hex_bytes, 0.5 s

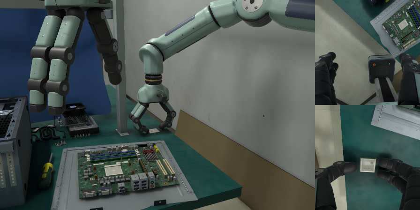R -14 404 1034, 0 100 0, -91 0 -40, 46, tips 0 -35 159, 15 34 160, -15 34 160. L -112 105 467, 0 100 0, 36 0 93, 152, tips 0 92 177, 15 -91 178, -15 -91 178. Camera 409, 0 28 96, 100 0 0

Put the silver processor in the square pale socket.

7FF804828800800800C0F8008338028007BA8038007BB8048007FF800800800800000800800800800800800800800800
